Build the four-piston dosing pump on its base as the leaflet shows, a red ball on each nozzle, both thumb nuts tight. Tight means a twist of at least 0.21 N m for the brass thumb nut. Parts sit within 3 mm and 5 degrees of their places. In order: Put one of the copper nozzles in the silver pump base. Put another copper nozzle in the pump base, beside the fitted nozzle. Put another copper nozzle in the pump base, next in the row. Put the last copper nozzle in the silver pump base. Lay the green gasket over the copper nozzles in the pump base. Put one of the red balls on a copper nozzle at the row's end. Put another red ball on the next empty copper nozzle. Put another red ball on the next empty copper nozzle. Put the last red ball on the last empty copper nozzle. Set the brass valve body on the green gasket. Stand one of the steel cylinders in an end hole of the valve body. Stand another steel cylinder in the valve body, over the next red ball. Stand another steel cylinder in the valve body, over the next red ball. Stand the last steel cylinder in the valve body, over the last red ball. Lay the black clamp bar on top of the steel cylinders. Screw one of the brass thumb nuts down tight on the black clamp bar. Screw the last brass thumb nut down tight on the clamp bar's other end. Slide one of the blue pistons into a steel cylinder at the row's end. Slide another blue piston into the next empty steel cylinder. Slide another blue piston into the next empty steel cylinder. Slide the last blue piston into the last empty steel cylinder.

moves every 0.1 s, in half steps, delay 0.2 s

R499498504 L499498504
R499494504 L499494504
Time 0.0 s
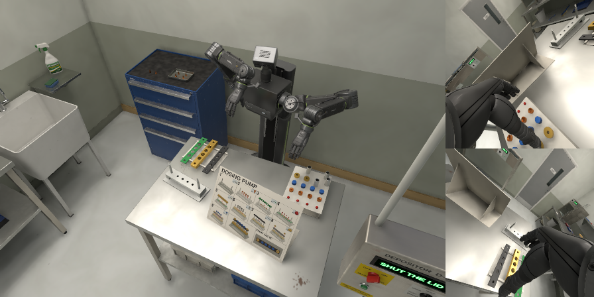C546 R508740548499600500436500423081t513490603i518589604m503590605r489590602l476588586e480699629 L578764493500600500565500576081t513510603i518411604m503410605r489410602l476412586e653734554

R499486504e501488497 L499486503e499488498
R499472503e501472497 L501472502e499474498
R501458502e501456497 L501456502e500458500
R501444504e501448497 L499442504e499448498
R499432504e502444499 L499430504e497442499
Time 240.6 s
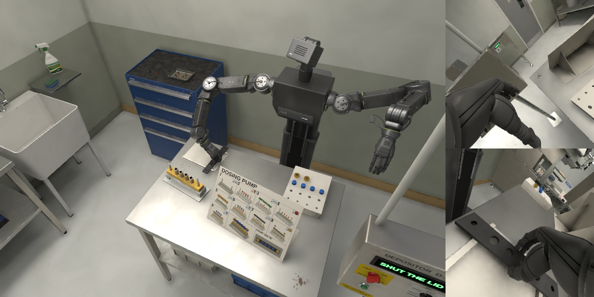C546 R474818534500600500585500447031t512517604i520561605m505561605r491535550l482534546e473740606 L640724436500600500550500586081t513510603i518411604m503410605r489410602l476412586e704695508

R500480503t503524493i499487497m500489497
R501478501t503525492m500488496r500501499
R501482501t502526492i499486496m500487496l501501499
R501488501t502527491i499485496r500501499
R501492501t502528490m499486495r500500499
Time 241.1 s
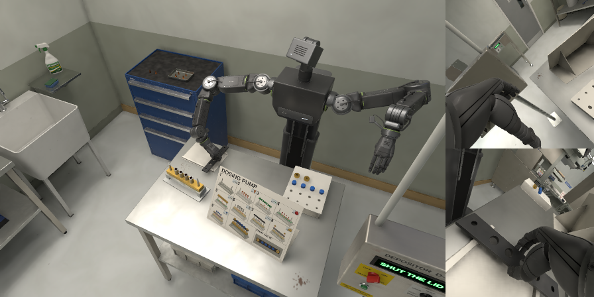C546 R474816534500600500585500447030t513518604i520561605m505561605r491535549l482534545e473739607 L640724436500600500550500586081t513510603i518411604m503410605r489410602l476412586e704695508

R501494501t503530490i498485496r500500499l500500499
hold
hold
hold
R500494500500502500500
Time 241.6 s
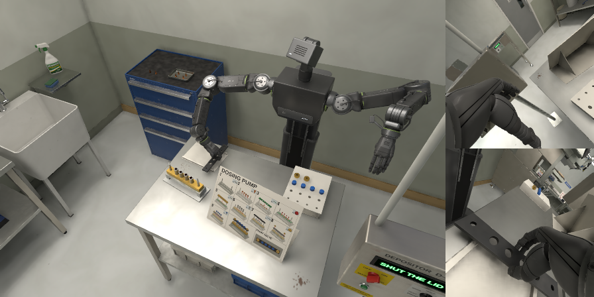C546 R474814534500600500585500447030t512518605i520561605m505561605r492536548l482535543e473738607 L640724436500600500550500586081t513510603i518411604m503410605r489410602l476412586e704695508

R497490497500506500500
R493480493500512500500
R490472490500518500500
R486460486500526500500
R481450482500534500500
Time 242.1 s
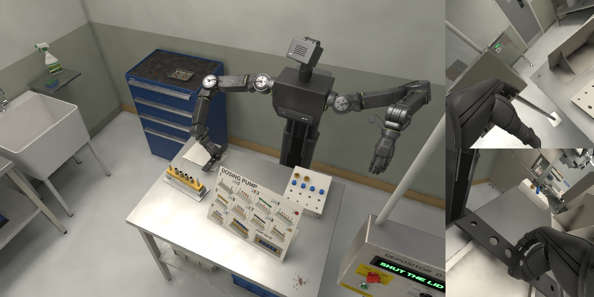C546 R473813534500600500583500444030t512518605i520561605m505561605r492536548l482535543e473738607 L640724436500600500550500586081t513510603i518411604m503410605r489410602l476412586e704695508

R478442476500540500500
R475436474500544500500
R474434472500546500500
R472434471500548500500
R470438468500548500500
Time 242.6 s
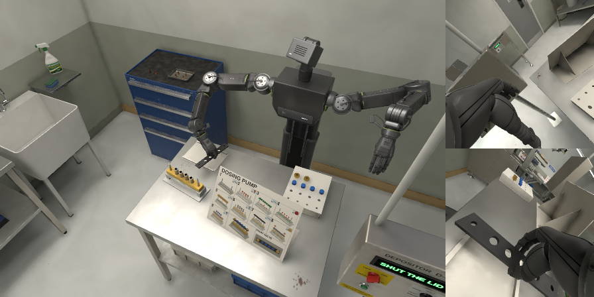C546 R470805530500600500570500428030t512518605i520561605m505561605r492536548l482535543e474734610 L640724436500600500550500586081t513510603i518411604m503410605r489410602l476412586e704695508

R467444465497548500500
R464452463497548500500
R461458460499548501500
R458464454500548500500
R455472452500548500500
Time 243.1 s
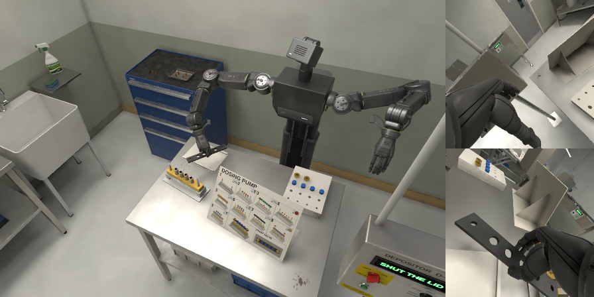C546 R462791523500600500539500408030t512518605i520561605m505561605r492536548l482535543e474731611 L640724436500600500550500586081t513510603i518411604m503410605r489410602l476412586e704695508

R452478449499548501500
R451482447499548501500
R448484447500548503500
R446486446500548503500
R448486445500548503500
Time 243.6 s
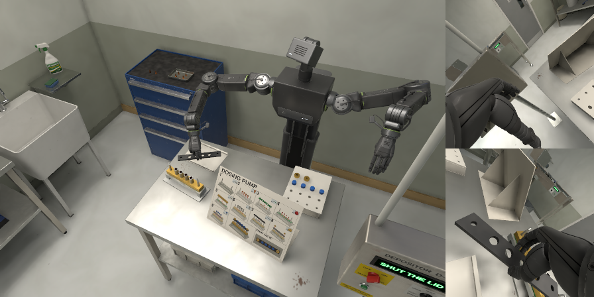C546 R453786512501600500505500400030t512518605i520561605m505561605r492536548l482535543e472733605 L640724436500600500550500586081t513510603i518411604m503410605r489410602l476412586e704695508

R448486445499548501500
R448486445499548501500e491508437
R449490446500548503500
R454496453500544503500
R461504460500542503500
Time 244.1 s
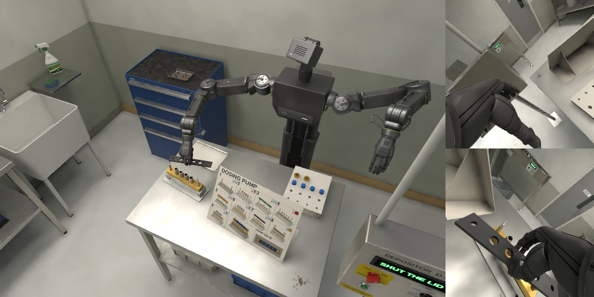C546 R443784502501600500474500403030t512518605i520561605m505561605r492536548l482535543e470737594 L640724436500600500550500586081t513510603i518411604m503410605r489410602l476412586e704695508

R470512468500536503500
R478518476500530503500
R486518486500522503500t504530489i498484496m500485495r500501499
R493514493500514500500
R497508497500508500500
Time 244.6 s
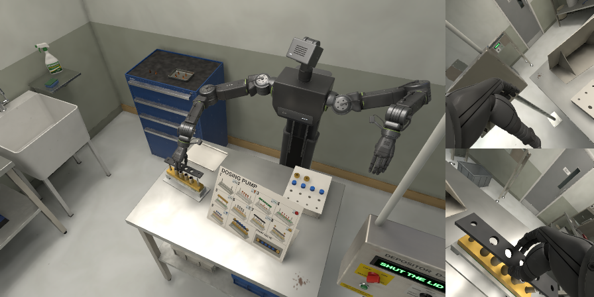C546 R434784493500600499447500415030t512518605i520561605m505561605r492536548l482535543e470739583 L640724436500600500550500586081t513510603i518411604m503410605r489410602l476412586e704695508

R500504500
hold
hold
hold
hold
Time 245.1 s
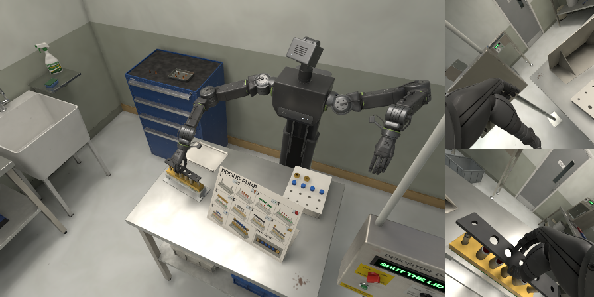C546 R432787491500600499440500420030t513518604i519561606m506561605r492536547l482535543e470740581 L640724436500600500550500586081t513510603i518411604m503410605r489410602l476412586e704695508

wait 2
R500498503500498500500
hold
R502498504500496500500
R502498504500494500500
R500498506
R500498506500496500500
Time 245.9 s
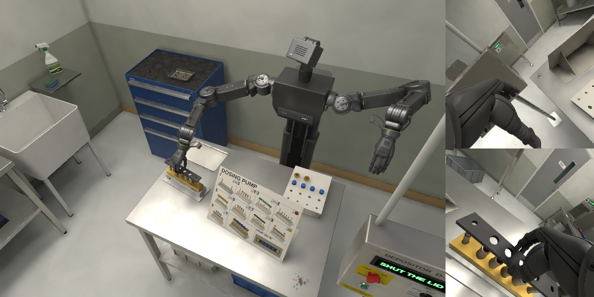C546 R432787491500600500441500419030t513518604i519561606m506561605r492536547l482535543e470740581 L640724436500600500550500586081t513510603i518411604m503410605r489410602l476412586e704695508

hold
hold
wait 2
R503498503499498499500
R503500503
R503502503
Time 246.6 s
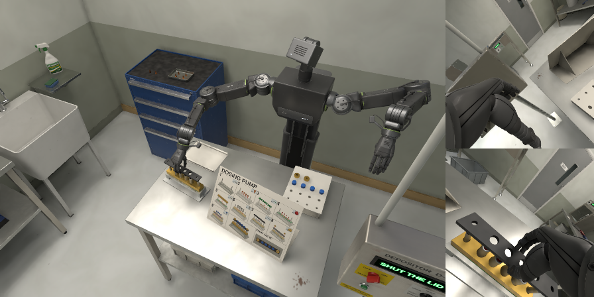C546 R432787491500600500443500418030t513518604i519561606m506561605r492536547l482535543e470740582 L640724436500600500550500586081t513510603i518411604m503410605r489410602l476412586e704695508

R503502503
R502502504
hold
R500500503
R500500500
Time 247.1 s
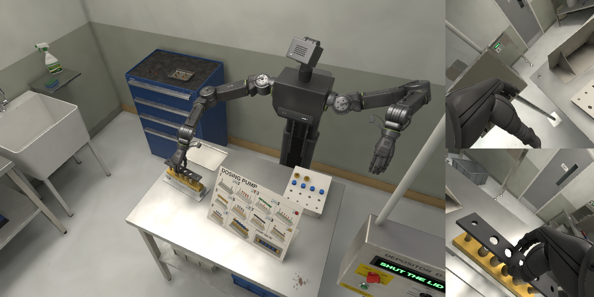C546 R432788492501600499444500417030t513518604i519561606m506561605r492536547l482535543e470740582 L640724436500600500550500586081t513510603i518411604m503410605r489410602l476412586e704695508

R500500497
R501500499t502530489m499485494
R504500501
R504500504
R503500506
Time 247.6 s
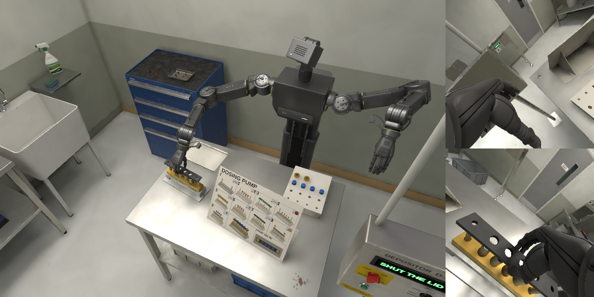C546 R432789491501600499444500417030t513518604i519561606m506561605r492536547l482535543e470740582 L640724436500600500550500586081t513510603i518411604m503410605r489410602l476412586e704695508

hold
R500500503
R500500500
R499500499
R500500500
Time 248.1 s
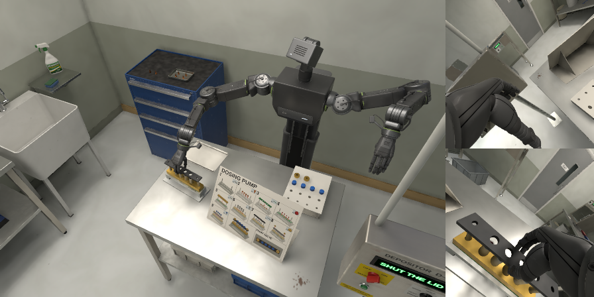C546 R432789492501600499444500417030t513518604i519561606m505561605r492536547l482535543e470740582 L640724436500600500550500586081t513510603i518411604m503410605r489410602l476412586e704695508

R503500503
R503500503
hold
hold
hold
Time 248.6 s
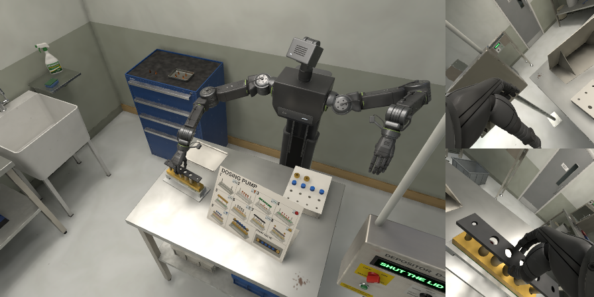C546 R432790492501600499444500417030t512518604i519561606m505561605r492536547l482535543e470741582 L640724436500600500550500586081t513510603i518411604m503410605r489410602l476412586e704695508

R501500501
R501502501
R501504501
R501506501499502499500
R501506501
R503504503
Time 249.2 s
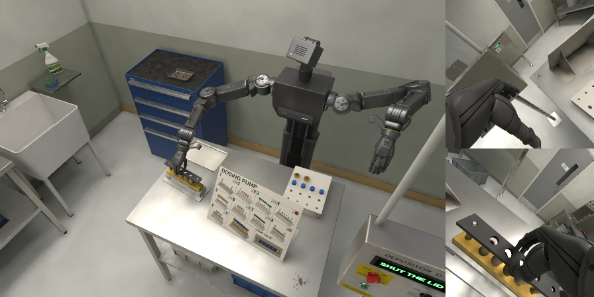C546 R432790491501600499444500417030t513518604i519561606m505561605r492536547l482535543e470741582 L640724436500600500550500586081t513510603i518411604m503410605r489410602l476412586e704695508

R503502503
R504500504
R502500504
R499500501
R499500499
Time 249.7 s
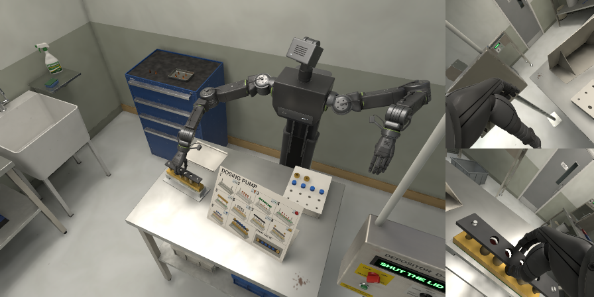C546 R432792492501600499443500418030t512518604i519561606m505561605r492536547l482535543e471741582 L640724436500600500550500586081t513510603i518411604m503410605r489410602l476412586e704695508

R500500497
hold
R504500501
R504500504
Rt501530490i499484496
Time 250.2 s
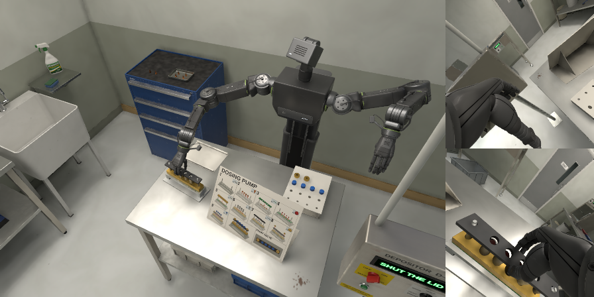C546 R432792491502600499443500418030t512518604i519561606m505561605r492536547l482535543e471742581 L640724436500600500550500586081t513510603i518411604m503410605r489410602l476412586e704695508

R500500506
R499500504
R499500501
R500500497
R501500499
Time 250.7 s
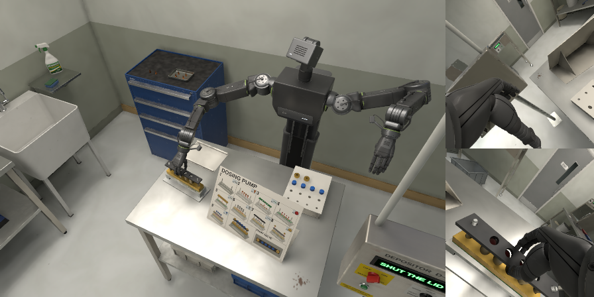C546 R432793492501600498443500418030t512518605i520561606m505561605r492536547l482535543e471742582 L640724436500600500550500586081t513510603i518411604m503410605r489410602l476412586e704695508

R504500501
R504500504
R503502506
R502502504
R500504503
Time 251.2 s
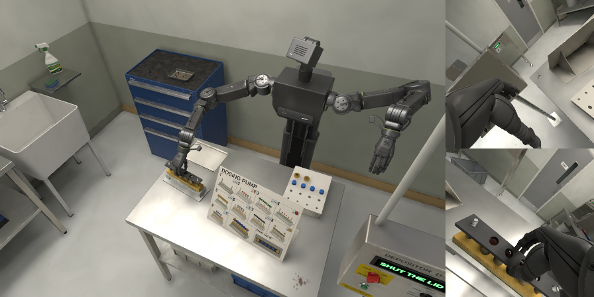C546 R432793491501600499443500418030t512518605i520560606m505560605r492536547l482535543e471742581 L640724436500600500550500586081t513510603i518411604m503410605r489410602l476412586e704695508

R500504503
R501504501
hold
Rt503531489m500486495
hold
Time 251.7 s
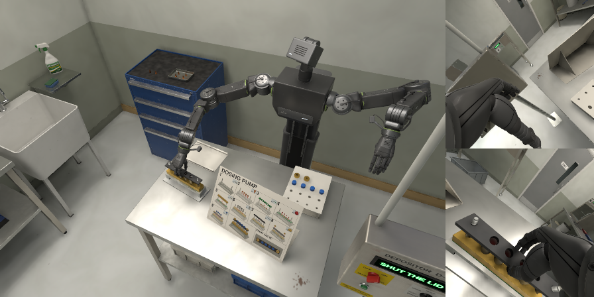C546 R432794491501600498443500418030t512518605i520560606m505560605r492536547l482535543e471742581 L640724436500600500550500586081t513510603i518411604m503410605r489410602l476412586e704695508

hold
Rt501516496i500492498m499493498
Rt499500500i500499500m499500500
Rt500499500i500501500m500501500
Rt500499500i500502500m500501500
Rt500499500i500502500m500502500
Rt500498500i500503500m500503500
Rt501492500i500507500m500508500r500498502l500500501
Rt501493500i500506500r500499502l500498505
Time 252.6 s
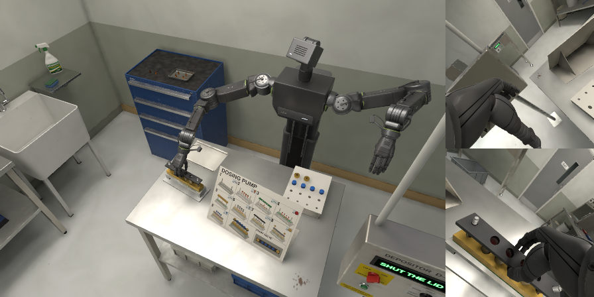C546 R432795491501600499443500418035t512515605i520563606m505563605r492536547l482535543e471743581 L640724436500600500550500586081t513510603i518411604m503410605r489410602l476412586e704695508

Rt501496500i500504500m500503500r500498506
Rr500500504l500499502
Rt500501500r500499502l501500501
Rr500500502l501500501
Rl500500502
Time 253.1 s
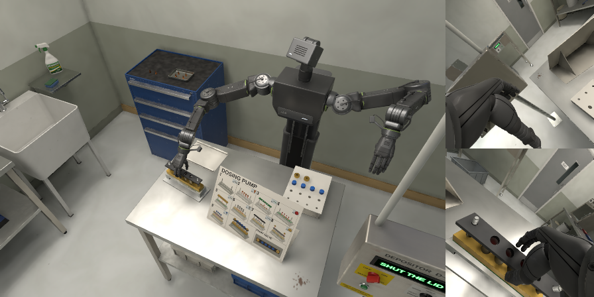C546 R432795491501600499443500418047t513509605i520569606m505569605r492534553l482533548e471743581 L640724436500600500550500586081t513510603i518411604m503410605r489410602l476412586e704695508

hold
Rr500500502l500500502
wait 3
R501494501
R501486501
R506474503t500501500
R513462501500498500500t500509499i500496499m500496499l500500499
R535462501500494500500t500502500i500498500m500498500l501500500
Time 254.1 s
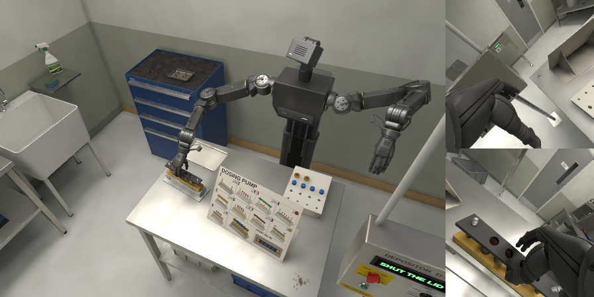C546 R432794491501600499443500418047t513509605i520569606m505568605r492534555l482533550e471742581 L640724436500600500550500586081t513510603i518411604m503410605r489410602l476412586e704695508

R566474500500488500500t500506500i500497500m500497500
R599488501500484500500t500499500m500500501
R622498500500480500500t500499500e499494527
R636502500500480500500e499494521
R640504501501478499500
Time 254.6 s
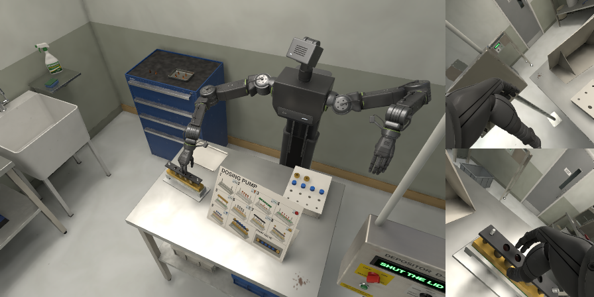C546 R441788491501600499447499415038t513515605i520566606m505566605r492534555l483533550e470741585 L640724436500600500550500586081t513510603i518411604m503410605r489410602l476412586e704695508

R643506501501478499500
R643506501501478499500
R643506501501478499500
R641506500501476499500
R641504500501476499500
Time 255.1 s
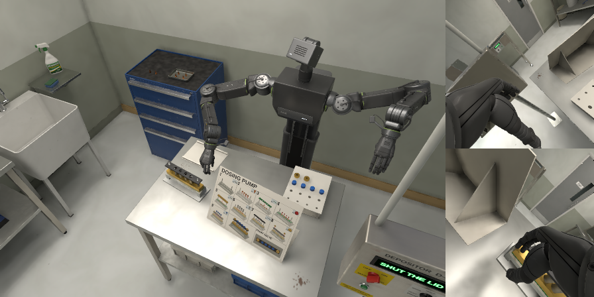C546 R472789491500600499462499408040t512513605i520565606m505566606r492534555l483533550e470741588 L640724436500600500550500586081t513510603i518411604m503410605r489410602l476412586e704695508

R641506500501476499500
R640506501500478500500
R640506501500478500500e510526446
R640504501499478499500e514528439
R640504501501478499500e518530429
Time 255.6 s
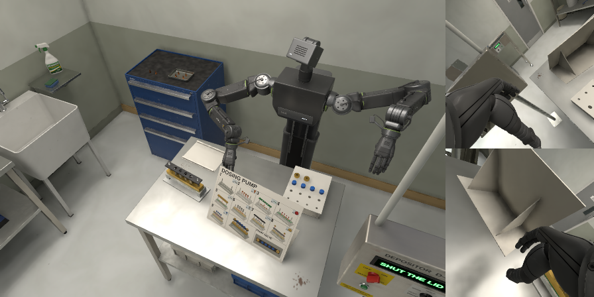C546 R501791490500600500477500403040t512513605i520565606m505566606r492534555l483533550e471745582 L640724436500600500550500586081t513510603i518411604m503410605r489410602l476412586e704695508

R640504501501478499500e524532420
R640504501500478500500e525516410
R640504501500478500500e526494398
R639504500500478500500e531476386
R639504500500478500500e541462376
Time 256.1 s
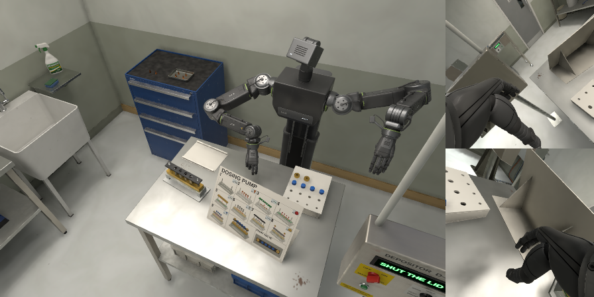C546 R530792490500600500493500400040t512513605i520565606m505566606r492534555l483533550e475751567 L640724436500600500550500586081t513510603i518411604m503410605r489410602l476412586e704695508

R637504501500478500500e551450372
R639504502500476500500e568442368
R639504502500476500500e579436371
R633510503500478500500e591436379
R620520501500480500500e594444396
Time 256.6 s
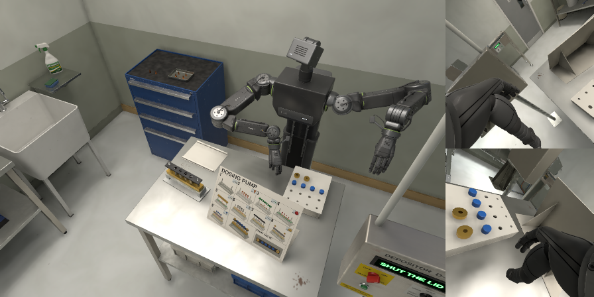C546 R556793489500600500507500400040t512513605i520565606m505566606r492534555l483533550e484744542 L640724436500600500550500586081t513510603i518411604m503410605r489410602l476412586e704695508

R600532502500482500500e584464420
R578540502500484500500
R552540503500486500500
R533532503
R518522504
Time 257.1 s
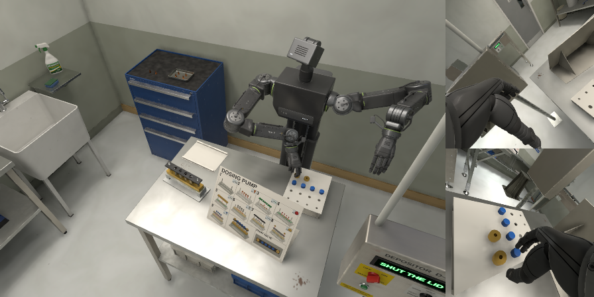C546 R582799489499600500522500402040t512513605i520565606m505566606r492534555l483533550e502735521 L640724436500600500550500586081t513510603i518411604m503410605r489410602l476412586e704695508

hold
R503504503499498499500
hold
hold
hold
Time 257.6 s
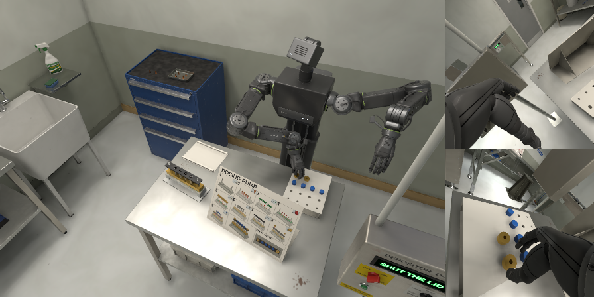C546 R585802489500600500525500403040t512513605i520565606m505566606r492534555l483533550e506738519 L640724436500600500550500586081t513510603i518411604m503410605r489410602l476412586e704695508

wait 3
R497500503
hold
hold
R499498504
hold
hold
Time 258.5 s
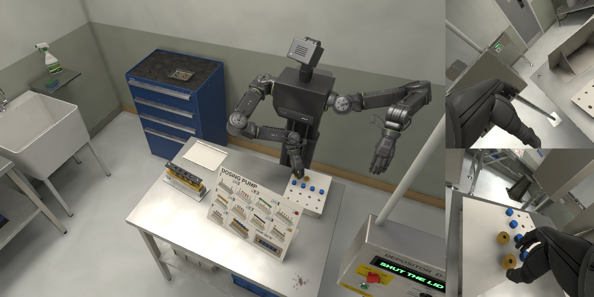C546 R585803489500600500526500403040t512513605i520565606m505566606r492534555l483533550e506738519 L640724436500600500550500586081t513510603i518411604m503410605r489410602l476412586e704695508

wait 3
R499510504501500499500
R500522506t500503500i500497500m500497500
R500526506t500505500i500494500m500494500
R502524504
R500516503t500505500i500494500m501494500
R500510503t500504500i500495500m501495500
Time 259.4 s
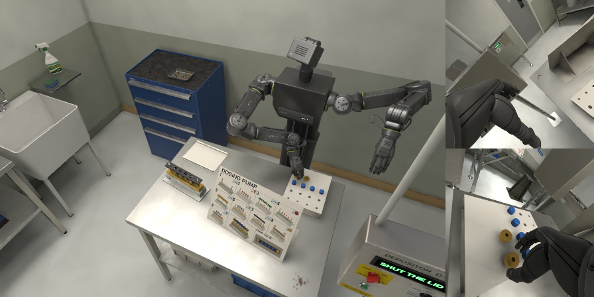C546 R585805490500600501526500403036t513515605i520563606m505564606r492534555l483533550e506740520 L640724436500600500550500586081t513510603i518411604m503410605r489410602l476412586e704695508

Rt500504500
Rt500502499m500498499
Rt501507498i499496498m499497498r500500499l500500499
Rt501512497i499494498m499495498r500500497l500500498
R497492503t501513497i499494498m500494498
R494482503l500500498e497480497
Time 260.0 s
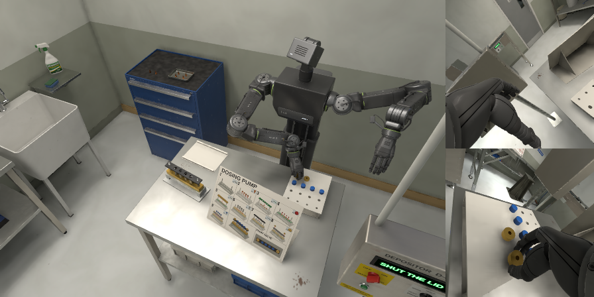C546 R585808490500600500526500403024t513520604i520556605m505557605r492534555l483533550e506742520 L640724436500600500550500586081t513510603i518411604m503410605r489410602l476412586e704695508

R485470505500502500500i499493498m500494498r500500498l501500498
R469464506500504500500r500500498
R438468507500510500500t501512497r500500498l500500498
R405474509500514500500t501513497r500500498l500500498
R379478514500518500500r500500498e413468571
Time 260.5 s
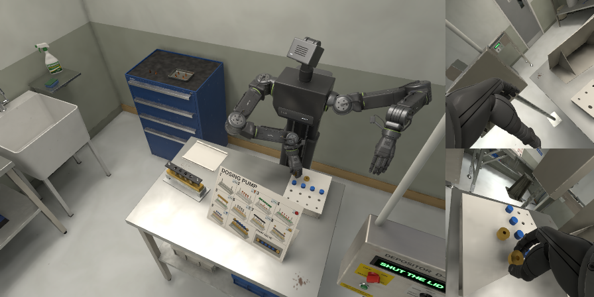C546 R582803490500600500524500403023t513521604i520556605m505556605r492534551l483533547e504738521 L640724436500600500550500586081t513510603i518411604m503410605r489410602l476412586e704695508

R363480516500520500500t501515496i499493498m500493498r500500498l500501498e406462587
R357480516501522501500t501516495i499492498m500492497r500501498e410462597
R356480517501522501500e413460608
R356480517501522501500t501517495i499491498l500501499e423464615
R356482517500522500500r499501499e433464619
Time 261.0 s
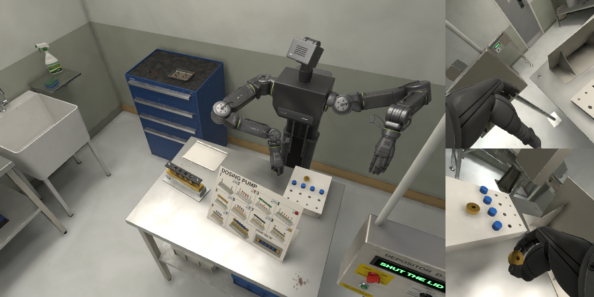C546 R556799492501600500511500401022t513521604i520556605m505556605r492534548l482534544e486732535 L640724436500600500550500586081t513510603i518411604m503410605r489410602l476412586e704695508

R356482517500522500500
R356480517500522500500
R356480517501522501500t502515496r500501499
R355480516500522503500e477476608
R355480516499522501500t502514497i499493498m499493498e485478602
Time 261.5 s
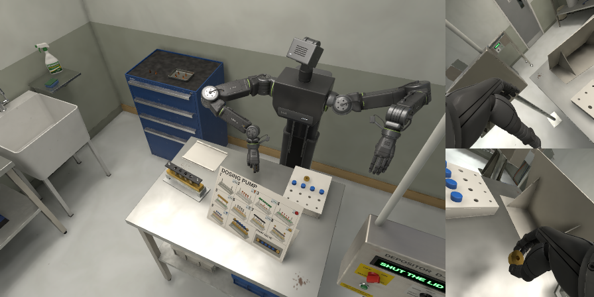C546 R527795495501600501496501400022t512521604i520555605m506556605r491536547l482535543e473725560 L640724436500600500550500586081t513510603i518411604m503410605r489410602l476412586e704695508

R357480516500522500500t501513497
R357480516500522500500m500494498
R357480516500522500500t501512497i499494498
R357480516499522501500t501511497m500495498
R357480516499522501500t501510498i499495499l500501500
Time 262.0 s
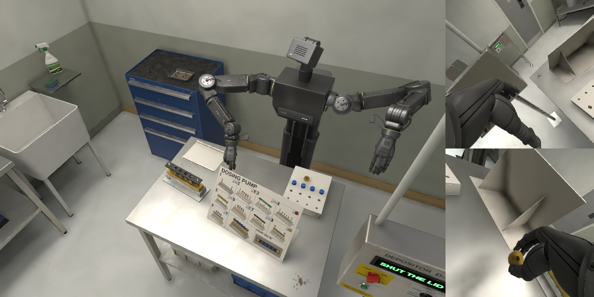C546 R500792497501600501482501402022t512521604i520555605m505556605r492536547l482535543e469721582 L640724436500600500550500586081t513510603i518411604m503410605r489410602l476412586e704695508

R357480516500522503500
R357480516501522501500t501513497i499494499m500494498
R357480516501522501500t501514496i499493498
R357480516499522501500t501513497i499494498
R356480515499522501500t501511497m500495498
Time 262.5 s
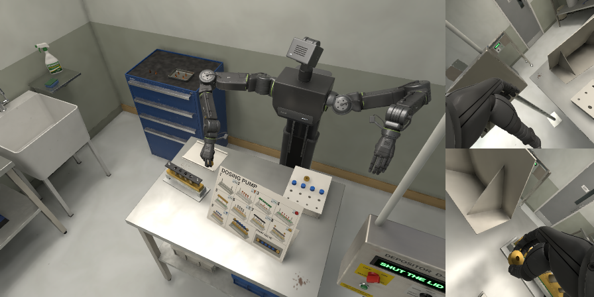C546 R467788500501600501465501406022t512521604i520555605m505556605r492536547l482536543e469721593 L640724436500600500550500586081t513510603i518411604m503410605r489410602l476412586e704695508

R357480516499522501500t501510498i499495499
R357480516500522503500
R359478515500522503500t502513497i499494498m500494498
R363480513500522503500i499493498e496496455
R374484513499520501500i499494498e496500449
